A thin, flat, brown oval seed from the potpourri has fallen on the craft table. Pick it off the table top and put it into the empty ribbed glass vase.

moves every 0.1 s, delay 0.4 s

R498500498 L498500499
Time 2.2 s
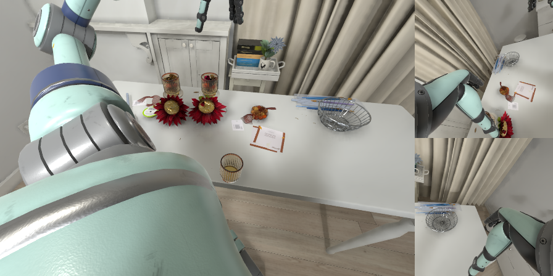C547 R623526319501600499582500557096t515488623i521606624m504606625r487607622e600504225 L507523368501600500418501443096t515512623i521394624m504394625r487393622e420526351

hold
Le496484495
R499499499 L497500498e494481493
L496500498e492480491
Le490475488
L496501499e486467482
Le486459477
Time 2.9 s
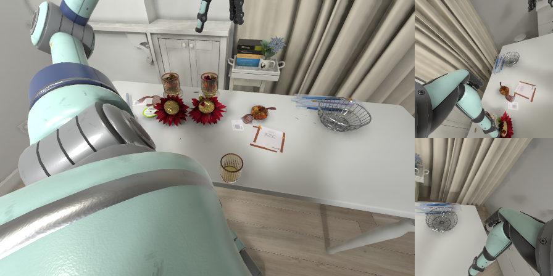C547 R623526319501600499582500557096t515488623i521606624m504606625r487607622e600504225 L507523368500600500418501443096t515512623i521394624m504394625r487393622e419525350

L496500499e490458477
L497500499e495460479
L498500499e499461480
Le503463481
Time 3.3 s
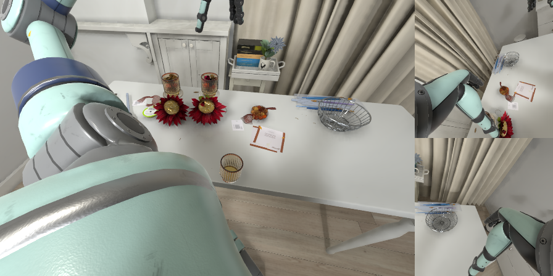C547 R623525319501600499582500557096t515488623i521606624m504606625r487607622e600504226 L507523368500600500418500443096t515512623i521394624m504394625r487393622e413515343

Le506464481
L498499499e509464481
Le512465482
Le515467484
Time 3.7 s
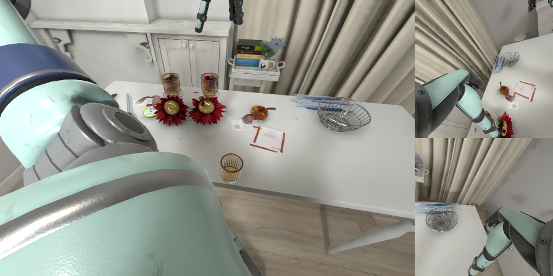C547 R623526319501600499582500557096t515488623i521606624m504606625r487607622e600504225 L507523368500600500418500443096t515512623i521394624m504394625r487393622e408500332

Le517468485
Le516478493
hold
hold
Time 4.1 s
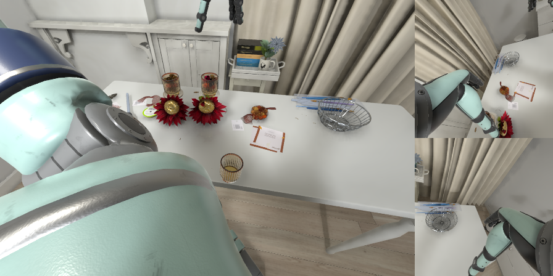C547 R623525319501600499582500557096t515488623i521606624m504606625r487607622e600504226 L507523368500600500418500443096t515512623i521394624m504394625r487393622e409487321

hold
hold
Li498500500m500512501r500507501
Li496500500m500543488r500533498
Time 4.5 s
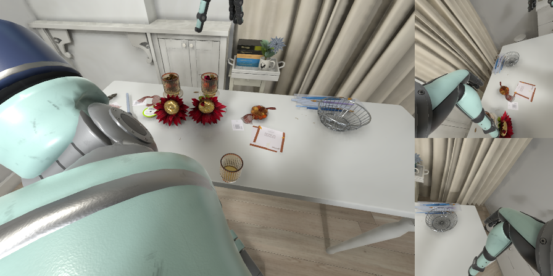C547 R623525319501600499582500557096t515488623i521606624m504606625r487607622e600504225 L507523368501600500418500443096t515512623i521394624m504394625r487393622e410482317

Li495500500m501558464r502561474
Lm502542455r502553453
Li498500500m502518467r504527452
Lm501504487r501506475
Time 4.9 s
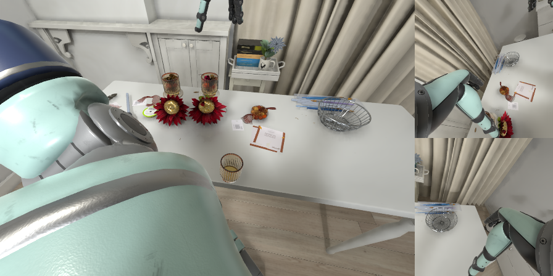C547 R623525319501600499582500557096t515488623i521606624m504606625r487607622e600504226 L507523368501600500418500443093t515512623i519394624m504413624r487406623e410482317

Lm500501493
Lr500500495
L497500502501499500500t500497501i500503501m500500497
L495503507501497500500t500494502i500506502e509502515
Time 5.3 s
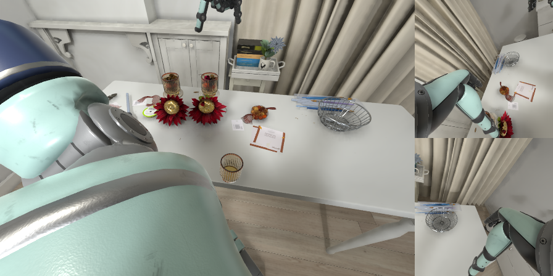C547 R623525319501600499582500557096t515488623i521606624m504606625r487607622e600504226 L507523368501600500418501443072t515512623i515395624m506457578r490460570e410482317

L493507514500493500500t500491501i500509501e509504518
L491510522500489500500t500490501i500510501
L488513529501486500500t500490499i500510497
L486515534501484500500t500491495i500510492e517494514
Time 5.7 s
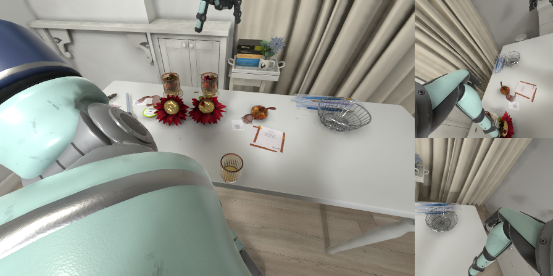C547 R623525319501600499582500557096t515488623i521606624m504606625r487607622e600504226 L506524371501600501420501440065t515508624i515399625m506456575r490460566e410483318

L485517537501483500500t500490489i500510487e517499520
L484518539501482500500t500490485i500509485e520497520
L484518540501482500500t500491487i500505492e524492518
L485517539502482500500t500496493i500504496
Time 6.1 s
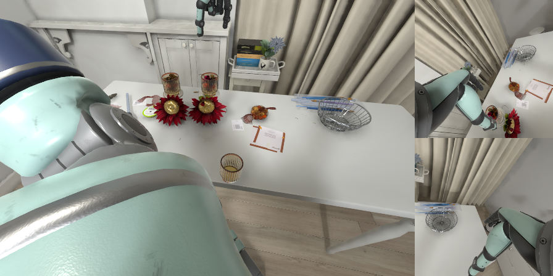C547 R623525319501600499582500557096t515488623i521606624m504606625r487607622e600504226 L501531385500600501435501424043t516494622i515415620m506456575r490460566e412483320

L485517538502482500500t500499499i500499500
L484519538502481500500t500496500i501505498m500500499r500500499
L485521537501481500500t500500499i500499499m500500499r501500500
L486524536501482500500t500498498i500500499r500500501e536499526
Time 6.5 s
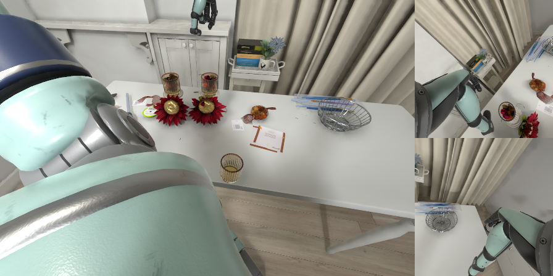C547 R623526319501600499582500557096t515488623i521606624m504606625r487607622e600504226 L495539402500600502458502409029t516484607i516423609m506456575r490460566e417482325

L487527533502482500500t501493498i501506498m500500499r500500499
L488530529502482500500t500500499i500501500m500500501r499500500
L489534526502482500500t500501500i500500501m500500501
L491538521501482499500r500500501
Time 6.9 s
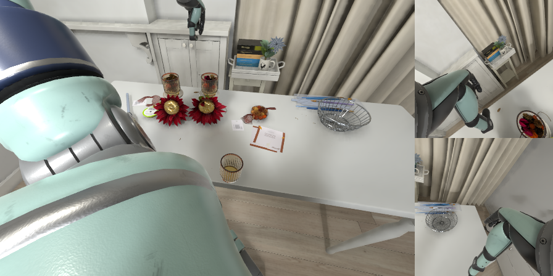C547 R623526319501600499582500557096t515488623i521606624m504606625r487607622e600504225 L489549419500600502485502401027t516482607i516423607m506456574r490460566e427481332

L493539514501485499500e536513526
L495536508501492500500
L497531504501497500500
L498526501501499500500
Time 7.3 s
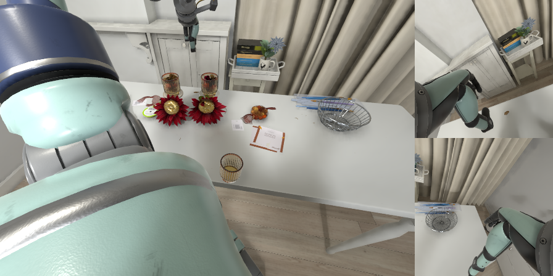C547 R623525319501600499582500557096t515488623i521606624m504606625r487607622e600504225 L486563429499600503509503400026t516481606i516425608m506456574r490460566e438483341

L498520499
L498514498
L499507498
L499503499
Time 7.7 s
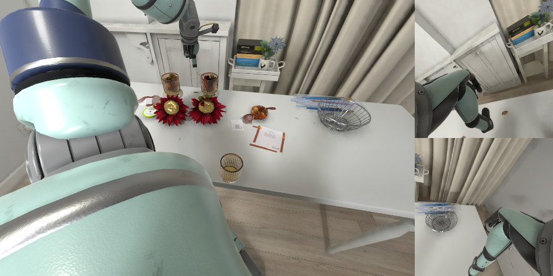C547 R623526319501600499582500557096t515488623i521606624m504606625r487607622e600504225 L485577432499600503517503402026t516481606i516425608m506456574r490460566e444488347

L499501499
hold
hold
L498499498
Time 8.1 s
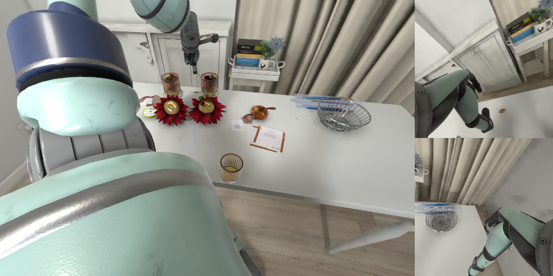C547 R623526319501600499582500557096t515488623i521606624m504606625r487607622e600504226 L485582432499600504517504402026t516481606i516425608m506456574r490460566e444490348

hold
L499502499
L499508501500501500500e514509510
L498516503500502500500e515514513
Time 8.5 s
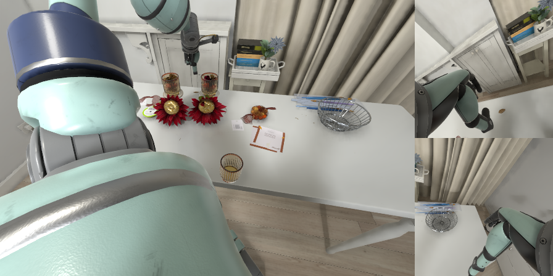C547 R623526319501600499582500557096t515488623i521606624m504606625r487607622e600504226 L485582432499600504517504402026t516481606i516425608m506456574r490460566e444490348

L498523504
L499528502500502500500
L499529501
L498528500
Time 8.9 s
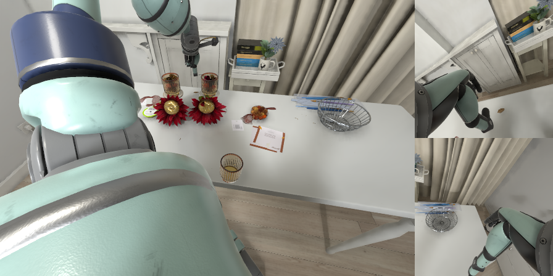C547 R623526319501600499582500557096t515488623i521606624m504606625r487607622e600504226 L485586433499600503516503401026t516481606i516425608m506456574r490460566e446492350

L498523499e515519512
L498517498
L499510498
L498505498
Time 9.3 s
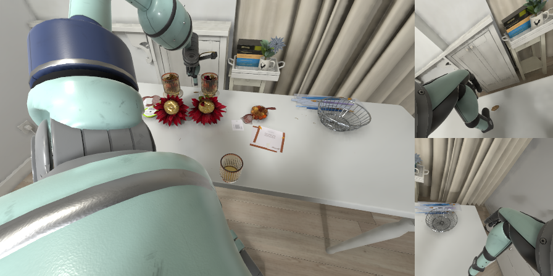C547 R623526319501600499582500557096t515488623i521606624m504606625r487607622e600504225 L485599434499600503514503401026t516481606i516425608m506456574r490460566e447500355

L498502498
L499501499
L499499499
hold
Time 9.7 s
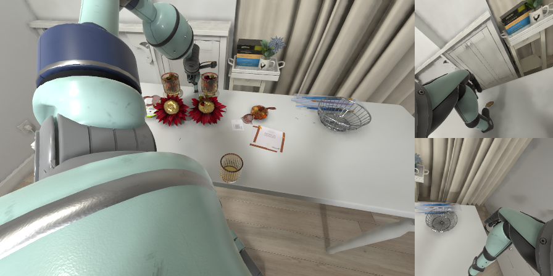C547 R623525319501600499582500557096t515488623i521606624m504606625r487607622e600504226 L485605434499600503514503401026t516481606i516425608m506456574r490460566e448503357

hold
hold
hold
L498498498
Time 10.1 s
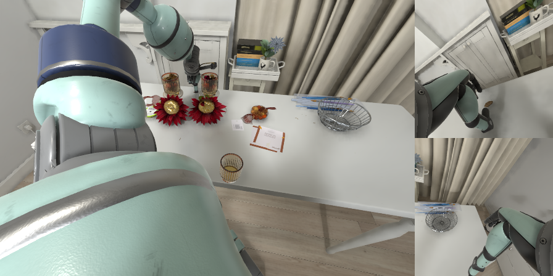C547 R623525319501600499582500557096t515488623i521606624m504606625r487607622e600504226 L485606434499600503514503401026t516481606i516425608m506456574r490460566e448504357

L497497497
hold
hold
hold
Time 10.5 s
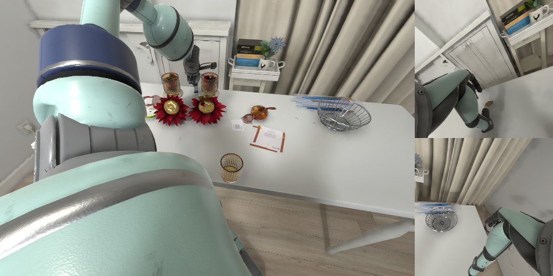C547 R623525319501600499582500557096t515488623i521606624m504606625r487607622e600504226 L485606434499600503514503401026t516481606i516425608m506456574r490460566e448504357

L498500499t500498500i500503500
L498501499t501494500i501505500
L498503498i501505500
L499503498501500499500t501497500i501505500
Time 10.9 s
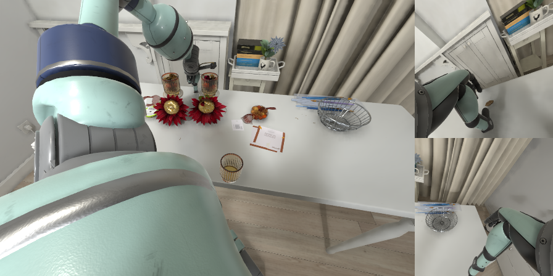C547 R623525319501600499582500557096t515488623i521606624m504606625r487607622e600504226 L485605434499600503514503401026t516481606i516425608m506456574r490460566e448503356

L499503498i500505500
L498503498t500499500
L498504498t500497500
L498504498t500496500
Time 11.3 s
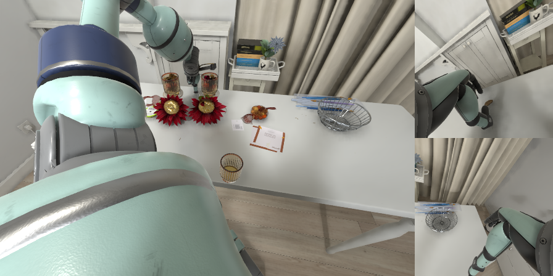C547 R623525319501600499582500557096t515488623i521606624m504606625r487607622e600504226 L485607434500600504514504401017t517476606i517432608m506456574r490460566e448505357

L498503499t500499499i500503499m500500499r500500499
L498502499t500501500i500501500m501500500r500500499
L498503498t500501500m500500501r501500500
L498503498t501499500i500499500m500500501r500500501
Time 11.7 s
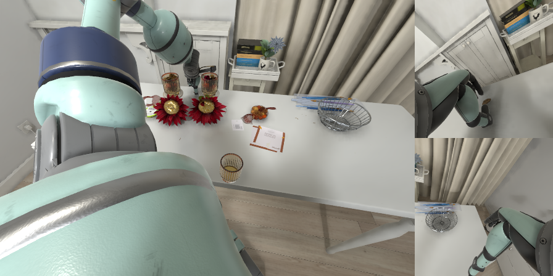C547 R623525319501600499582500557096t515488623i521606624m504606625r487607622e600504226 L485609434500600504514504401013t517473606i517434608m506456574r490460566e447506358

L498503498
L498503499t500498500
L498502499e516505505
L498502498e516504505
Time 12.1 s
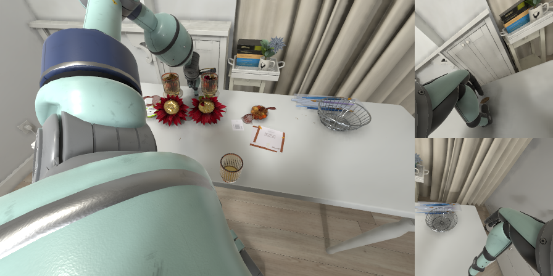C547 R623525319501600499582500557096t515488623i521606624m504606625r487607622e600504226 L485611434500600504514504401013t517473606i517435608m506457575r490460566e448508358

L499499498e510505504
hold
R498500499
Lt501501501
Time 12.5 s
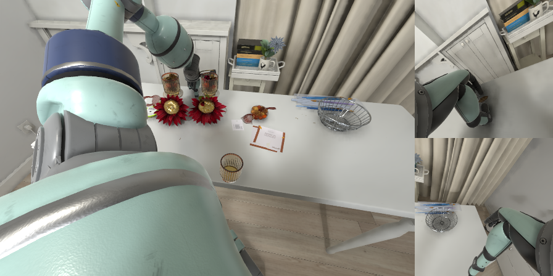C547 R623525319501600499582500557096t515488623i521606624m504606625r487607622e600504226 L485613434500600504514504401010t517471606i518434608m506457575r490460567e449508359

hold
hold
Lt500500501i500501500
L497499500t500496500i500504500
L496499502i500505500
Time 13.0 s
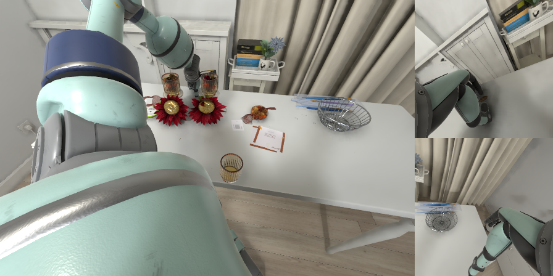C547 R623526319501600499582500557096t515488623i521606624m504606625r487607622e600504226 L485613434500600504514504401011t517471606i518434608m506457575r490460567e448509359

L496499502t500496500i500505500
L497499500i501505500
Lt500498500i501505500
Lt500498500i501505500
Lt500497500i500505500
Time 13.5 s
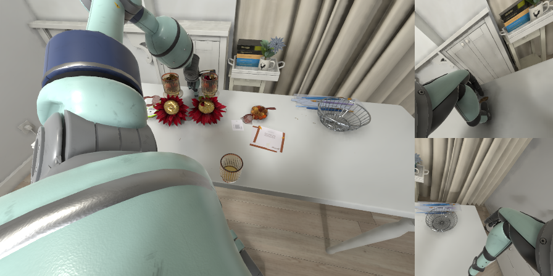C547 R623526319501600499582500557096t515488623i521606624m504606625r487607622e600504225 L484613435500600504514504401004t517467606i518440608m506457575r490460567e448509359

L498499499t500501500i500501500
L498500499t500499498i500502498m500500498r500500498
Lt501497498i501503498m500500497r500500497
L498500498t501496498i501504498m500500497r500500497
